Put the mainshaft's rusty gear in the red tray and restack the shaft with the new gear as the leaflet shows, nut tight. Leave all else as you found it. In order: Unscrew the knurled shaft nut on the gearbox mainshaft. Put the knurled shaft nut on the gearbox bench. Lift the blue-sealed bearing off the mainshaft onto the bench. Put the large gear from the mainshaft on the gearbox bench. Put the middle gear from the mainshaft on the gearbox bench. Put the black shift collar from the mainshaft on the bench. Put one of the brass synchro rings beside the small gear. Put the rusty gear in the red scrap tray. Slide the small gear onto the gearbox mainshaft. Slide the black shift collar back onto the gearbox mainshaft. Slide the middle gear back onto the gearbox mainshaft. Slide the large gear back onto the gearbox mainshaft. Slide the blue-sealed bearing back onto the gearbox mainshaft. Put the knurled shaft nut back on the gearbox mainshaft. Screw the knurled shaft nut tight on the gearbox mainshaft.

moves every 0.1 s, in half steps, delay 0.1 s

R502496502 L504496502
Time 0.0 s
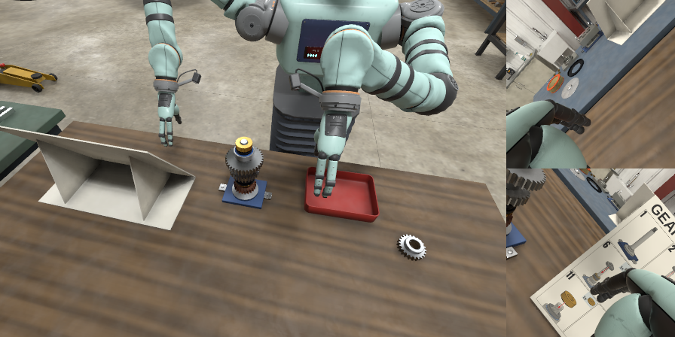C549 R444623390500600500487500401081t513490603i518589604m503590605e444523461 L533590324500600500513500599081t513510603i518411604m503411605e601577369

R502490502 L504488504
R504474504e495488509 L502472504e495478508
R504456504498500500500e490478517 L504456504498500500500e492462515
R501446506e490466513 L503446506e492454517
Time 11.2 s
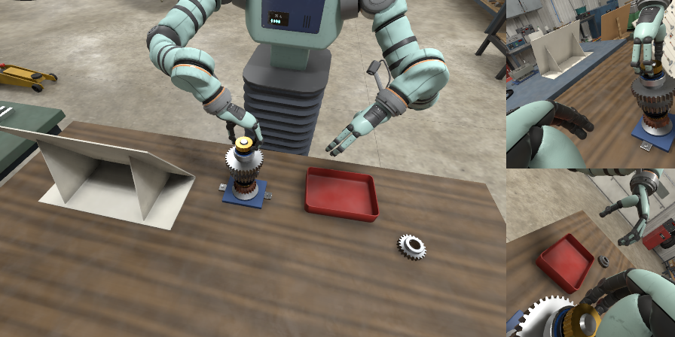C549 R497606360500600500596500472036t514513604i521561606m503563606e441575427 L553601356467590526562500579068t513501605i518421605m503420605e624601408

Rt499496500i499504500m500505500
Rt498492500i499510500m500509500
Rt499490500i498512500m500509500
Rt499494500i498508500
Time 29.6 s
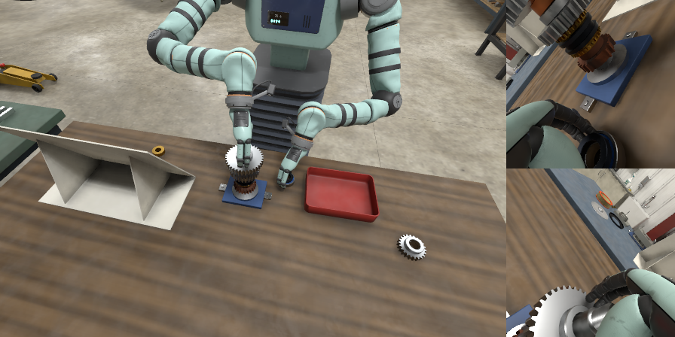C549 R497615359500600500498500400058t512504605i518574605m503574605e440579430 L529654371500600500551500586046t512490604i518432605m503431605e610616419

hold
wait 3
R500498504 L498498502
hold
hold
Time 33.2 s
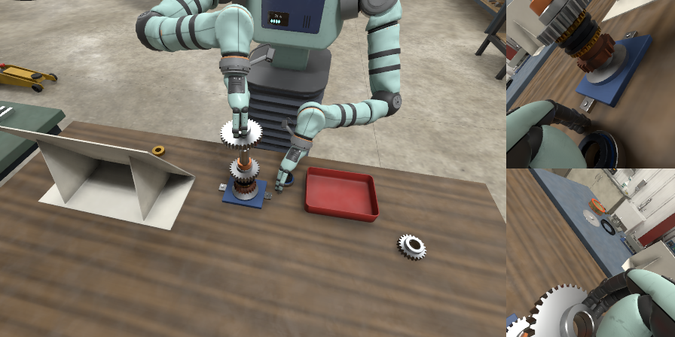C549 R494592362500600500498500400035t513514605i518563605m503562605e434566429 L529655371500600500551500586081t513510603i518411604m504410605e610616419

R444488546
R442494548
R443500546 L502490502
R445504544 L504482500
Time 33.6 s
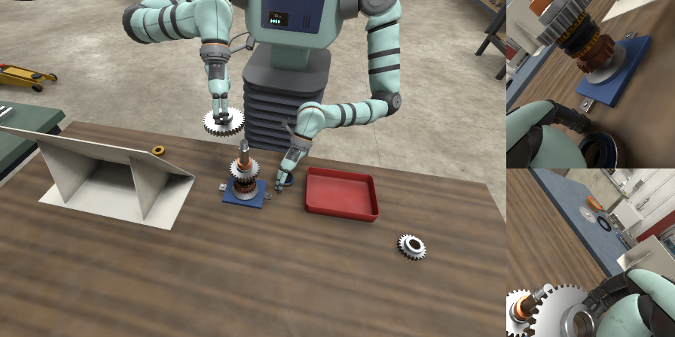C549 R482592371500600500498500400035t513514605i519563605m503562605e422565440 L529654371500600500551500586081t513510603i518411604m504410605e610616419

R445508544 L504470500
R445512544 L506460501
R449518545e465516560 L504450496502500502500
R451522541e471518559 L501444490503502506500
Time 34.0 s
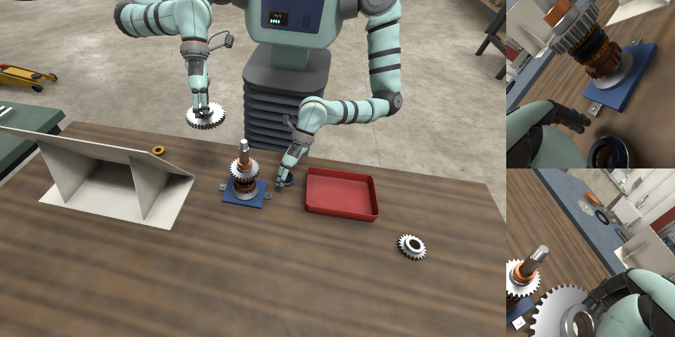C549 R471595379500600500498500400035t513514605i519563605m503562605e415566450 L529649371500600500551500586081t513510603i518411604m504410605e610615418

R456526537e475512558 L496444483507500511500
R460530534e478508556 L489444477509500513500
R464534532 L481448470508500515500
R467538528 L476450465510500517500
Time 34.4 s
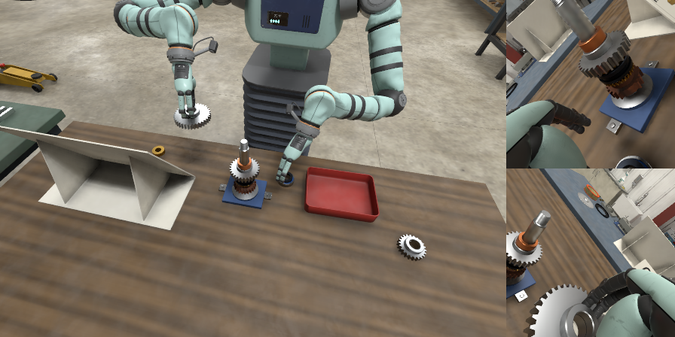C549 R459603388500600500498500400035t513514605i519563605m503562605e408570467 L527636366491599505552500586081t513510603i518411604m504410605e609611412

R469542527 L470454462512500519500
R473546523m501488497 L466460460512500521500
R479548522 L464464464510500519500
R484550518 L461470469508500517500
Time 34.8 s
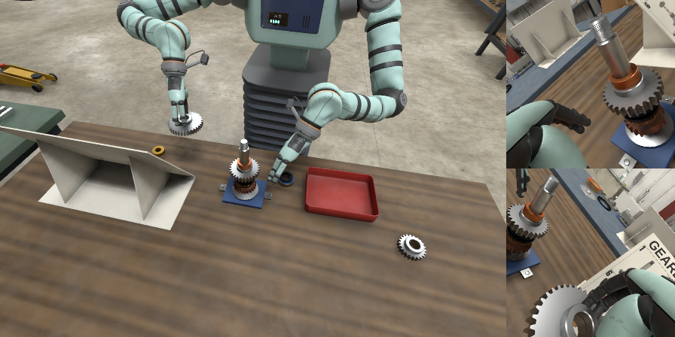C549 R452615393500600500498500400035t513514605i519563605m503562605e407574476 L519627358477596514552499586081t513510603i518411604m504410605e602607405

R486552515 L462478478506500515500
R488554513 L465486486507498513500
R493554511 L468494496505498511500
R495554509 L471500505503500508500
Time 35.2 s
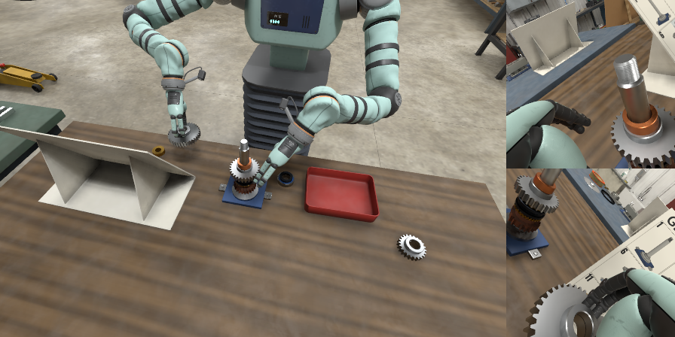C549 R449628396500600500498500400035t513514605i519563605m503562606e408581482 L510623353468592520551499586081t513510603i518411604m504410605e596605403

R497554508 L470508513501500506500
R499556506 L468514520502500504500
R502552504 L469516523
R502542502 L471514521500500502500
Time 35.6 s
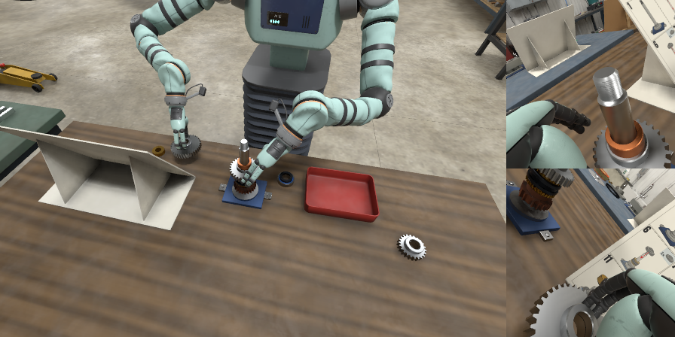C549 R448643397500600500498500400035t513514605i519563605m503562606e411588484 L502626356464591522552500586081t513510603i518411604m504410605e591607404

R504530502 L478512518
R504518502 L487508513
R504508502 L495502509
hold
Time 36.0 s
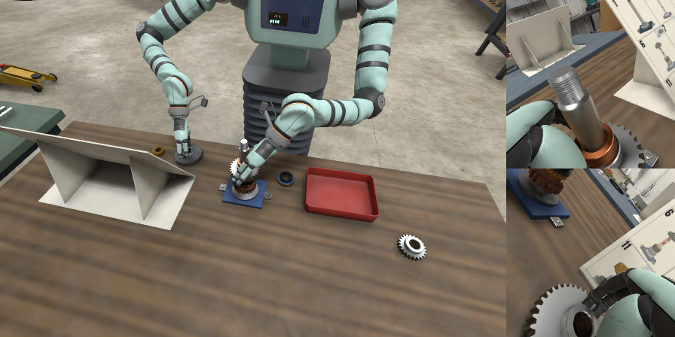C549 R448651397500600500498500400035t513514605i519563605m503562606e413592484 L497629359464591522552500586081t513510603i518411604m504410605e588608406

hold
hold
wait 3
R504490500 L504496502
hold
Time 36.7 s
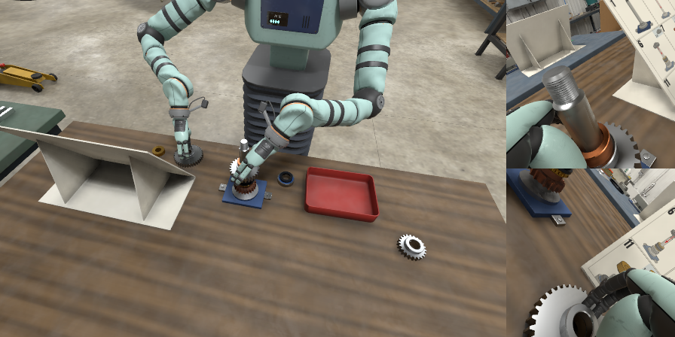C549 R448651397500600500498500400035t513514605i519563605m503562606e413592484 L497629359464591522552500586081t513510603i518411604m504410605e588608406

R504492500 L504496500
hold
Rt503534488i498476493m501488496 L504496502m500501500
R502496500t501517496i499488497m501494498 Lt500494501i500506501m500506500
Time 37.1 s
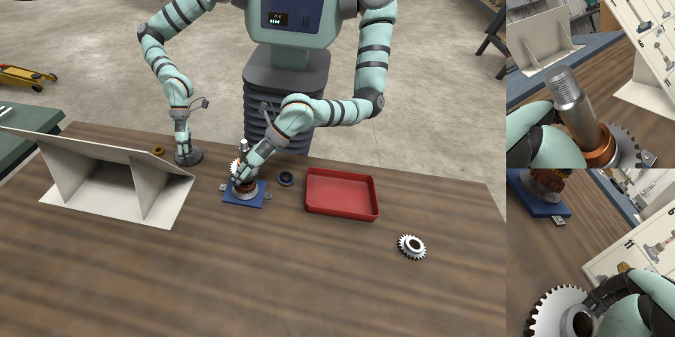C549 R448651397500600500498500400035t513514605i518563605m503562606e413592484 L497629359464591522552500586081t513510603i518411604m504410605e588608406

Rt500499500i501500500m500500501 Lt500489501i500511501m500512500
R502494502i501501500m500501500 Lt500487501i500512501m500512500
Rt500499500i500502500m500502500 Lt500493501i500504501m499500500
Rt500499500i500502500m500502500 Lt500481503i499510503m500502501
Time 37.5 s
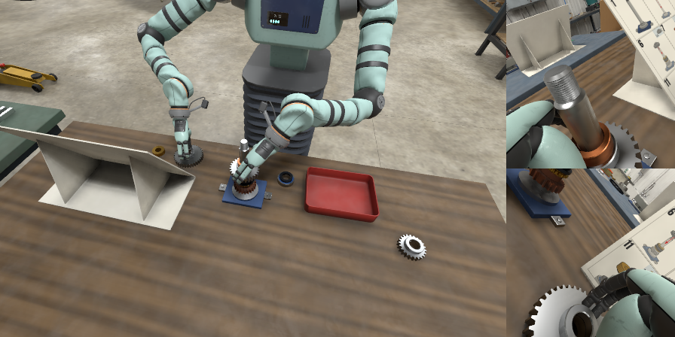C549 R448651397500600500498500400040t512511605i519565605m503564606e413592484 L497629359464591522552500586076t513505604i518417605m504417605e588608406

Rt500498500i500503500m500503500 Lt501469501i499519502m500507500
Rt500492500i500508500m500508500 Lt501467500i499522502m500510500
Rt500489499i499513500m500512499 Lt501468499i499523501m500511500
Rt500486500i499516500m500516499
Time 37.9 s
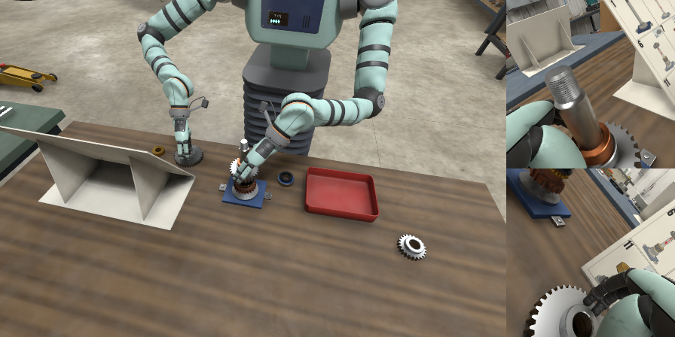C549 R448651397500600500498500400054t512505605i519573606m503571606e413592484 L497629359464591522552500586074t513503605i517417606m503417605e588608406

Ri499511500 Lt501468499
Rt500495500i500504500m501506500
hold
Ri500499500 L502496500
L502494500
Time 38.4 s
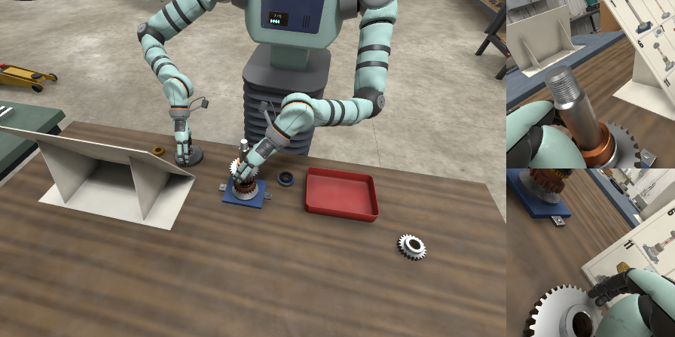C549 R448651397500600500498500400074t512496605i518582606m504582605e413592484 L497629359464591522552500586074t513503605i517417605m503417605e588608406

L502490500
L502486500
L502474502
L504462502
L504454500
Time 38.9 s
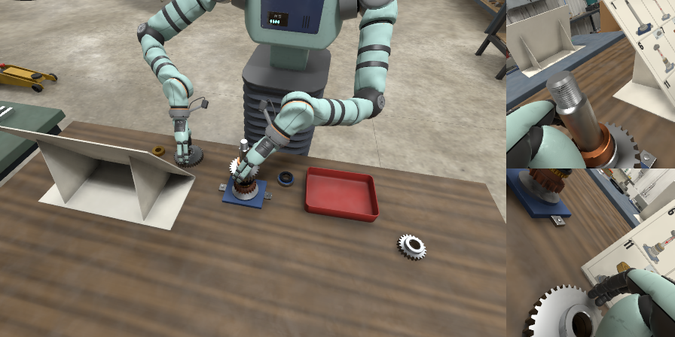C549 R448651397500600500498500400074t512496604i518582606m504582605e413592484 L497626359464591522552500586074t512503605i517417605m503417605e588607404

L504446500
L504446500
L502448500
L504450500
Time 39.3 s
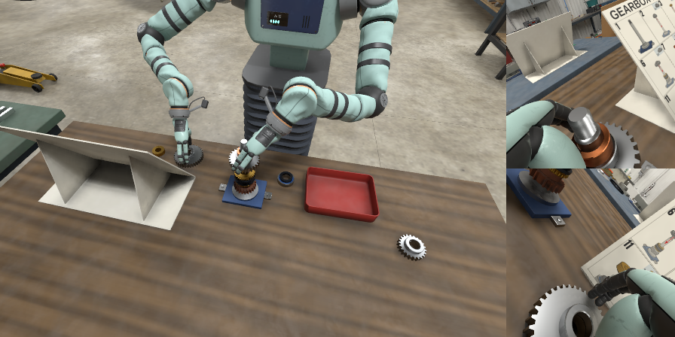C549 R448651397500600500498500400074t512496604i518582606m504582605e413592484 L497616359464591522552500586074t512503605i517417605m503417606e587604401

L504448500
L504448500
L504448500
L504450500
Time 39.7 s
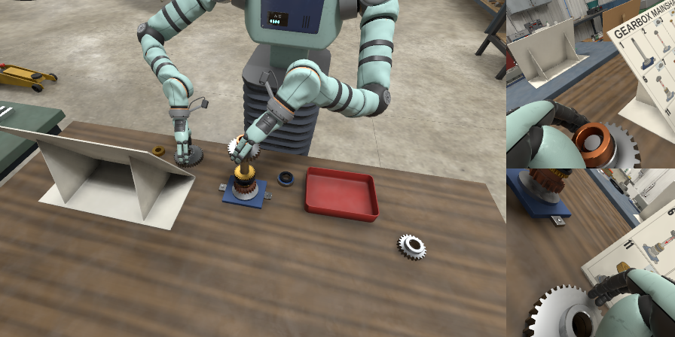C549 R448651397500600500498500400074t512496604i518582606m504582605e413592484 L497607359464591522552500586074t512503605i517417605m503417606e586599398

L504450500
R502490502 L506456497
R502480502 L513462491
R500470502 L522470482
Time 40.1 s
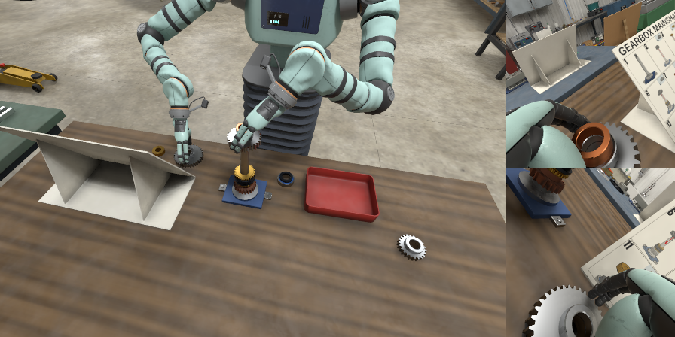C549 R448650397500600500498500400074t512496604i518582606m504582605e412591484 L498598358464591522552500586074t511503605i517417605m503417606e586595394

R496458502 L531476473
R498448500 L536486468
R500438496500500496500 L536490466
R505432492501500494500 L534496468t504468499
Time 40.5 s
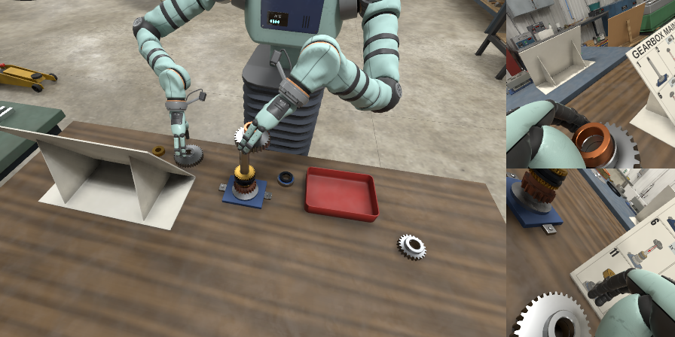C549 R447640396501600500498500400074t512496604i518582606m504582605e409585483 L504595352464591522552500586074t511503605i517417605m503417606e590592393

R509432489499500494500 L534502468
R514432485499500492500 L534508468
R516434482501500492500 L534512470
R521434478501500490500 L531516473
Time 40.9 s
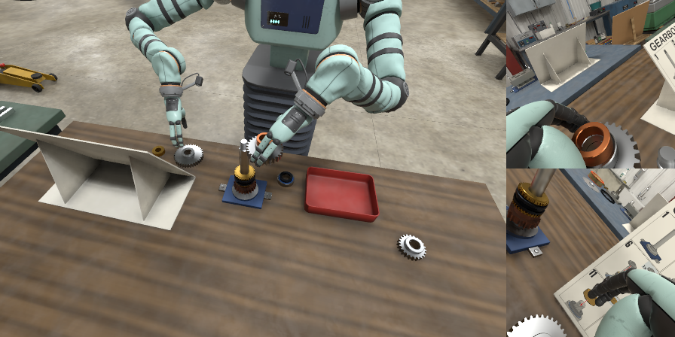C549 R449626393506600500498500400074t512496604i518582606m504582605e407578479 L511597344464591522552500586074t512503605i517417605m503417606e594592392

R523436476499500490500 L527520475
R523440476499500490500 L525524479
R525442475499500490500 L522526482
R529446471499500490500 L520528484
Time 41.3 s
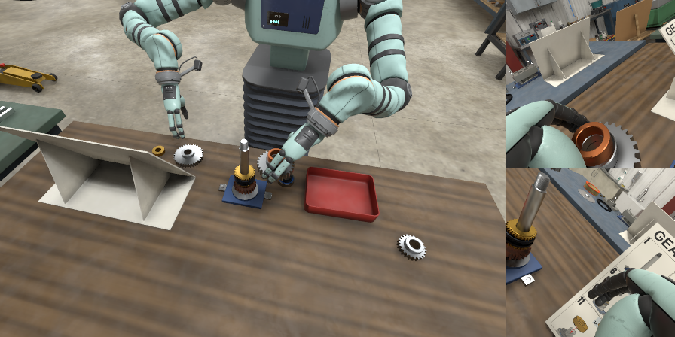C549 R454613387514599500498500400074t512496604i518582606m504582605e407574472 L516604338464590522552500586074t513503605i517417605m503417606e596594394

R532452467499500490500 L518530486
R532464467499500490500 L517532488
R532476467499500490500 L513532489
R532488469499500492500 L511532493
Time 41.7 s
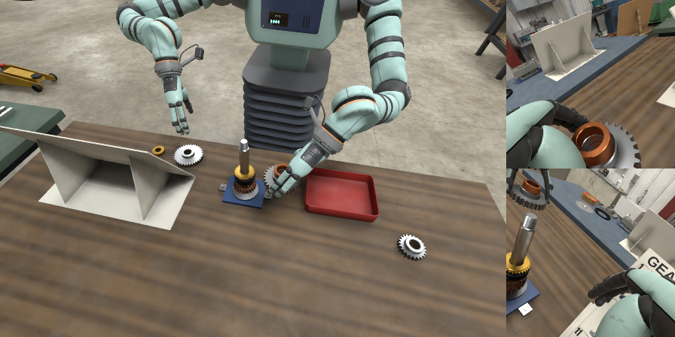C549 R461604380521598500498500400074t512496604i518582606m504582605e410573463 L520612335464591522552500586074t513503605i517417605m503417606e597597396

R532500469499500492500 L511534495
R530512469499500492500 L511534495
R530524469499500492500 L509534495
R532536469499500492500 L508534497
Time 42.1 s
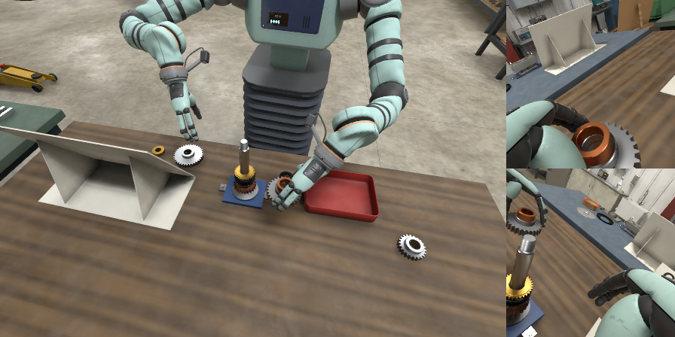C549 R467605373527596500498501400074t512496604i518582606m504582605e414576457 L521620333464591522552500586074t513503605i517417605m503417606e597599397

R532546469499500490500 L506534497
R529550473497500490500 L506534497
R529552475497500490500 L506536499
R531552477499502492500 L504536500
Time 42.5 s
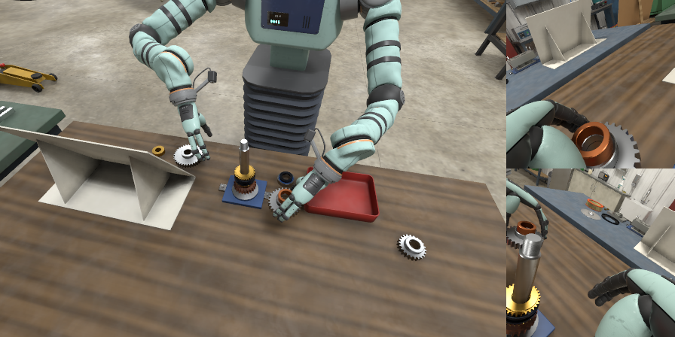C549 R474617365535594500499500400074t512496604i518582606m504582605e422586451 L523631331464590522552500586074t513503605i517417605m503417606e596602400

R536550480499502492500 L504534500
R540544484499500492500 L504534500
R544538489499500494500 L504536502
R547532495 L502536502
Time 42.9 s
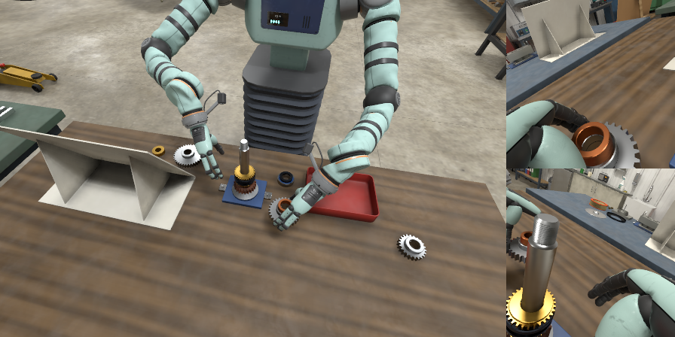C549 R483628360541591500499501400074t512496604i518582606m504582605e429593448 L523640331464591522552500586074t513503605i517417605m503417606e594604401

R548524501498500498500 L502534502t502468499i500523501
R544518503 L502532502
R538516502 L502532502
R528512501 L502526502
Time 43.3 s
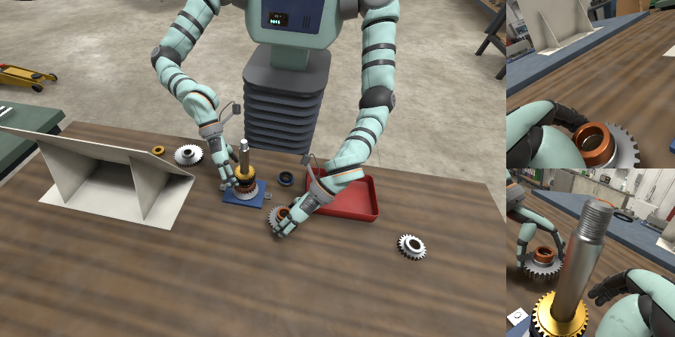C549 R491633359542591500499500400074t512496604i518582606m504582605e434596446 L523649331464590522552500586074t512503605i517417605m503417606e593605402

R520506502 L502518502
R512502503 L502508502
R506498505
L500498504
